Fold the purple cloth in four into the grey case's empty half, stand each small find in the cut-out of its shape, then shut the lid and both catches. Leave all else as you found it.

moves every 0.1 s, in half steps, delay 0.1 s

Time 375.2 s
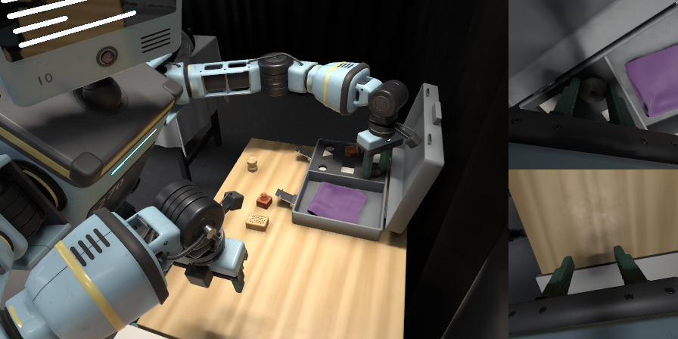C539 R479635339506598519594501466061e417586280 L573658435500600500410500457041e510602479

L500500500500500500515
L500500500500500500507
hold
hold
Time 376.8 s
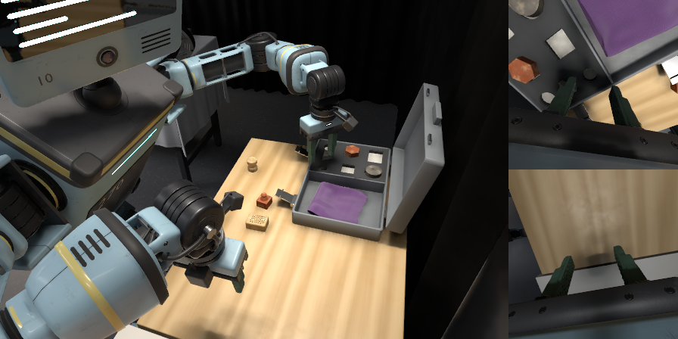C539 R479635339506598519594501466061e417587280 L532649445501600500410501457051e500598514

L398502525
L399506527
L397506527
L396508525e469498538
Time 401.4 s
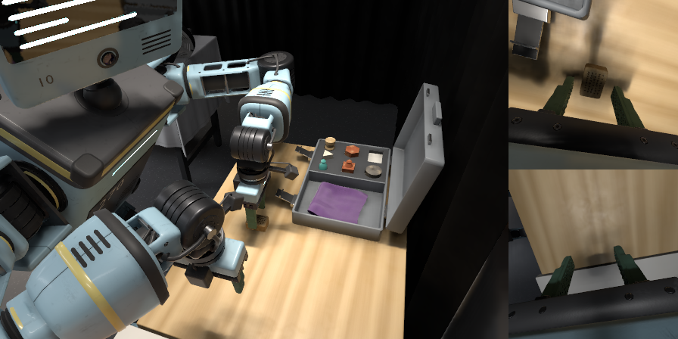C539 R479635339506598519594500466061e417587280 L493662400500600500470500405057e510602475

hold
L500500500
L500500500500500500473
hold
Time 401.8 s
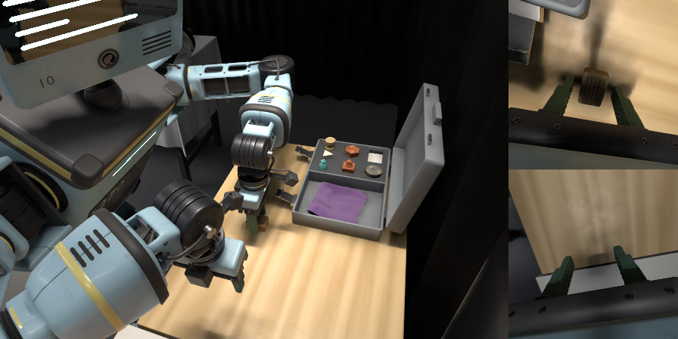C539 R479635339506598519594500466061e417587280 L493664400500600500470500405056e510603475

hold
hold
L500494500
L500470500500500500494
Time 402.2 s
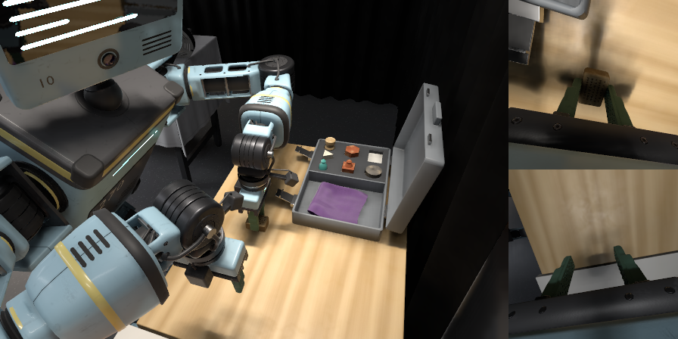C539 R479635339506598519594501466061e417587280 L493664400500600500470500405035e510603475

L500442500500498500500
L500420500500490500500
L504414503500480500500
L522432515500472500500e494458519
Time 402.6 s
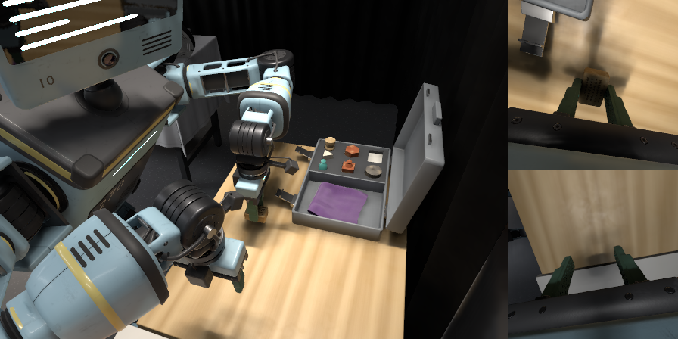C539 R479635339506598519594501466061e417587280 L494651400500600500475500403035e510595476

L544460529500466500500
L563482538500462500500
L574496545500462500500
L579500548500464500500
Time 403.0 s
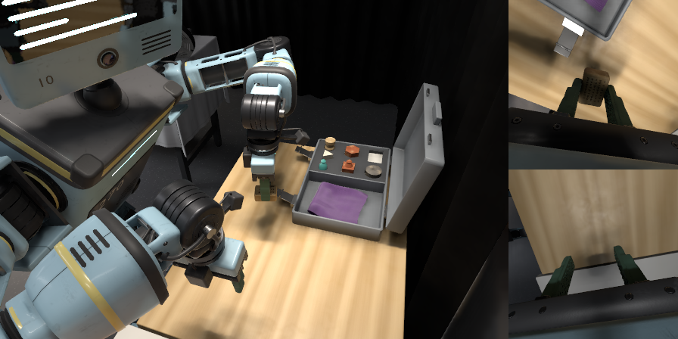C539 R479635339506598519594501466061e417587280 L504643407500600500501500400035e509592485

L579500550500464500500
L579500550500462500500
L577502549500462500500e492500535
L577502549500462498500e492498531
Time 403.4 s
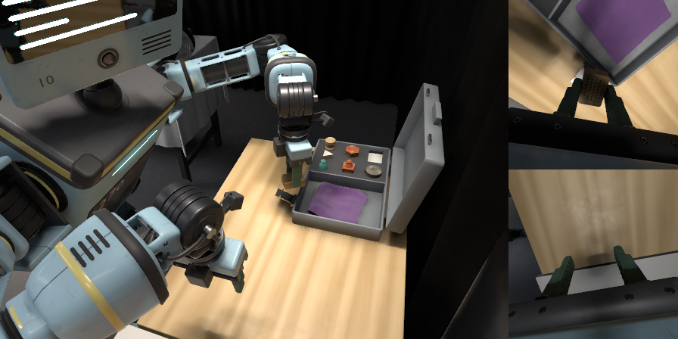C539 R479635339506598519594500466061e417587280 L521644417499600500528500404035e507594494

L579500548500464498500e493498525
L579500548500464500500
L579500548502462500500
L579502548502462500500
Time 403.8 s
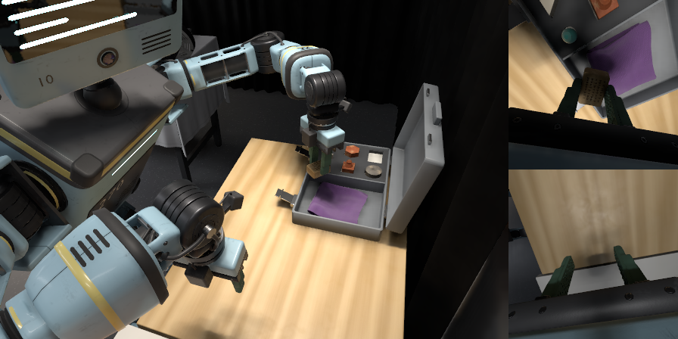C539 R479635339506598519594500466061e417587280 L538644428499600500553500415035e506594498

L577502547500464498500
L577500549500464498500
L579500548500462498500
L579500548500462500500
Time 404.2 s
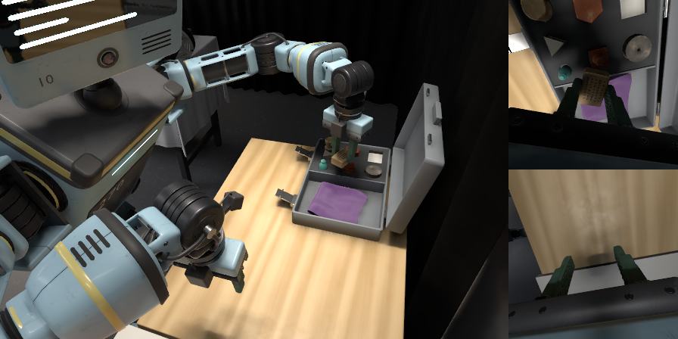C539 R479635339506598519594500466061e417587280 L555644438500600500575500433035e507595497

L578500546500464500500e507496473
L577500547500464500500e506494467
L572500543500466498500
L555500533502474498500
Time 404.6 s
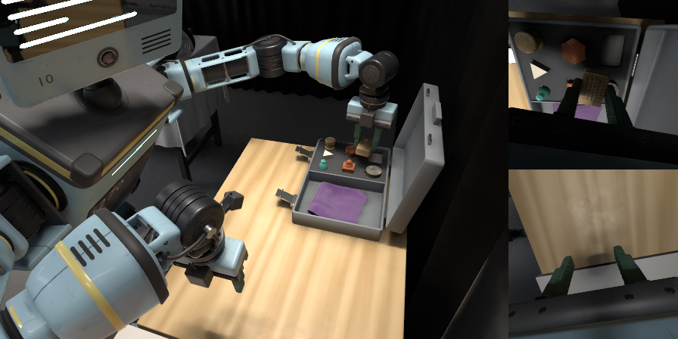C539 R479635339506598519594501466061e417587280 L572645449499600500590501457035e508595490

L537500520502484498500
L517500508
L504500501500498500500
hold
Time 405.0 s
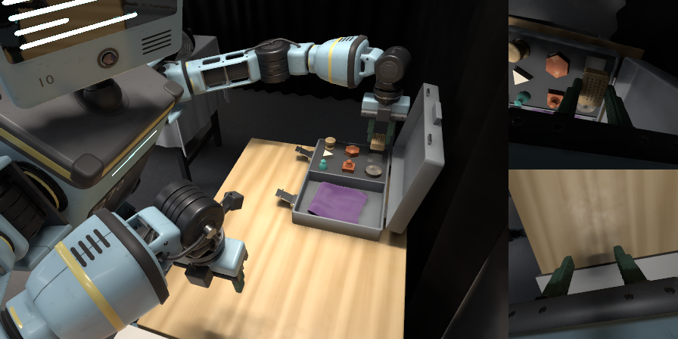C539 R479635339506598519594500466061e417587280 L579645453500600500594500466035e509595485

hold
L500520500
L500542502
L501544504
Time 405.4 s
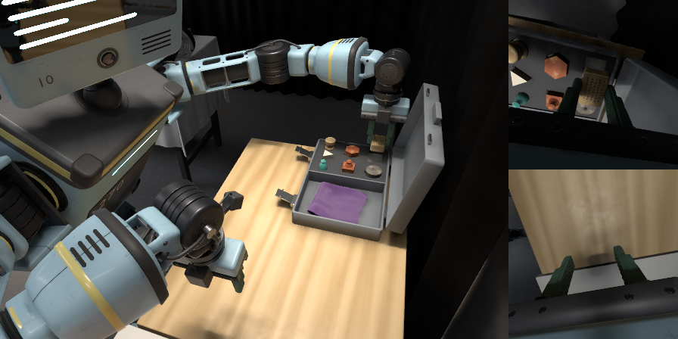C539 R479635339506598519594500466061e417587280 L578649453500600500594500466035e509598486

L502532504
L500524502
L500520500
L500518498
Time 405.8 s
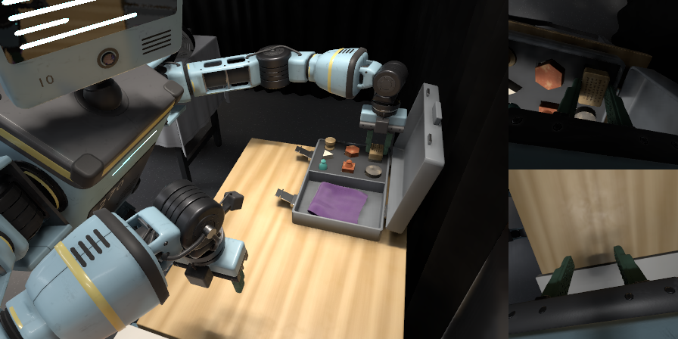C539 R479635339506598519594501466061e417587280 L579655453500600500594500466035e509601487

L500518498
hold
L500504500
hold
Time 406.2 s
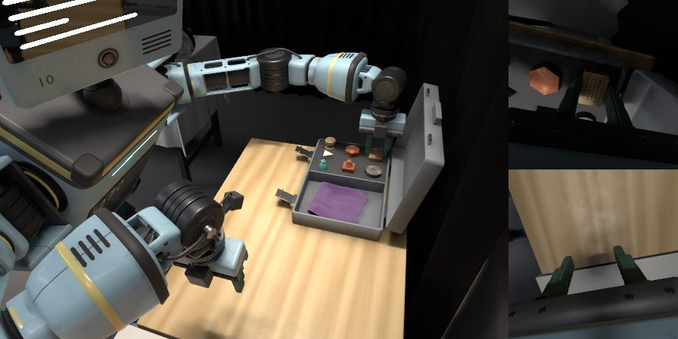C539 R479635339506598519594501466061e417587280 L579658453500600500594500466035e509602487

hold
L500500500500498500514
L500500500500498500506
hold
hold
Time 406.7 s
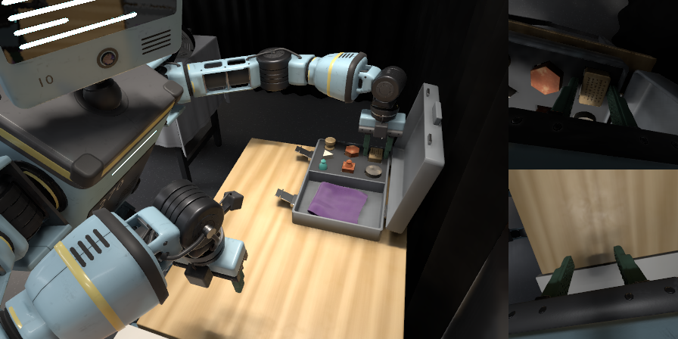C539 R479635339506598519594500466061e417587280 L578657453500600500594500467041e509602487

L500484498
L500456500
L500436498500504498500
L497436494501510496500e496464502
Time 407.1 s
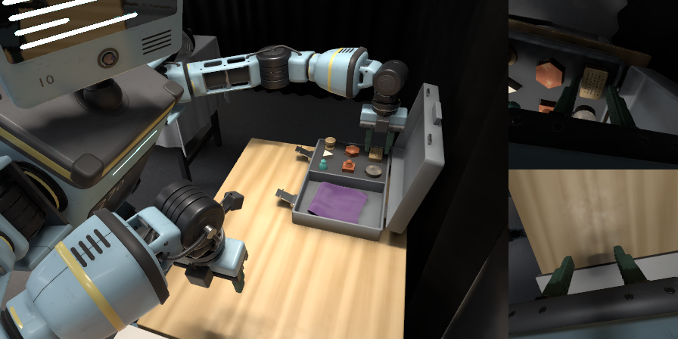C539 R479635339506598519594501466061e417587280 L579650453500600500594500466041e509598487

L495444491505516491500e497464508
L496452486508524485500e492470519
L496458484508530483500
L496460484508532483500
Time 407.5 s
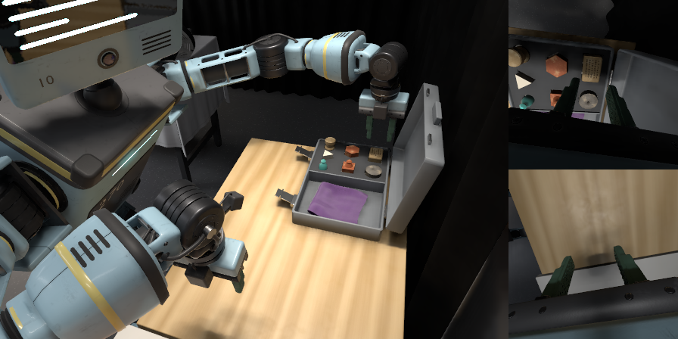C539 R479635339506598519594501466061e417587280 L578639450510599504587493451041e508592490

L496460482510532483500
L495460480510532481500
L497460480508532481500
L497460480508532483500
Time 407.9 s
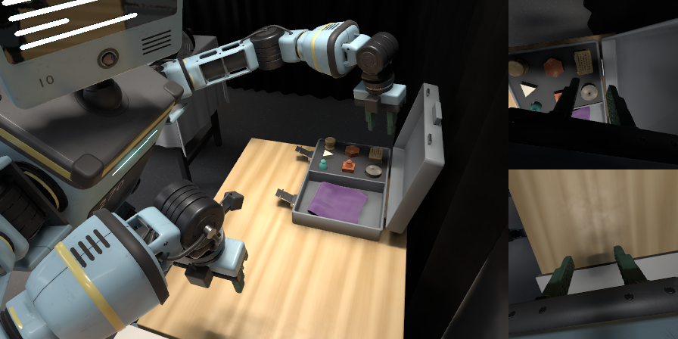C539 R479635339506598519594501466061e417587280 L577630446525597506571486431041e506588494

L497460480508532483500
L499462478510532483500
L503460475510530481500e493478505
L503462473508532481500e495480505
